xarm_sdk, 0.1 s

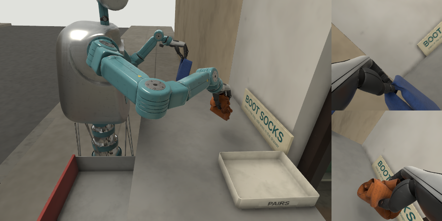R 559 -243 982, 21 12 -97, 85 47 24, 13, tips 11 29 124, 22 56 126, 4 58 126. L 543 349 1047, 41 -9 -91, -89 19 -42, 0, tips 15 -37 126, 17 -52 126, 5 -47 124. Base. Camera 143 -1032 1401, 17 86 -47, 98 -19 2
right.set_servo_cartesian([558.7, -243.4, 982.1, 165.9, -0.4, 118.9])
right.set_gripper_position(116)
right.move_thumb(11.3, 29.0, 124.4)
right.move_index(21.8, 56.3, 125.8)
right.move_middle(4.1, 57.8, 126.1)
left.set_servo_cartesian([542.9, 348.6, 1046.7, -155.4, 0.0, -102.1])
left.set_gripper_position(0)
left.move_thumb(15.2, -37.1, 125.8)
left.move_index(17.1, -51.7, 125.7)
left.move_middle(4.6, -47.2, 124.4)
base.move(0.0, 0.0, 0.0)

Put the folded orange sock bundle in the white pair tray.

right.set_servo_cartesian([575.4, -291.9, 982.1, 165.7, 0.1, 110.4])
right.set_gripper_position(0)
right.move_thumb(16.1, 47.7, 119.5)
right.move_index(20.3, 44.4, 121.9)
right.move_middle(4.4, 50.3, 122.8)
left.set_servo_cartesian([542.9, 348.6, 1046.6, -155.4, 0.0, -102.1])
left.move_thumb(17.2, -59.1, 117.8)
left.move_index(19.2, -35.6, 119.8)
left.move_middle(5.1, -42.7, 122.0)
base.move(0.0, 0.2, 0.0)
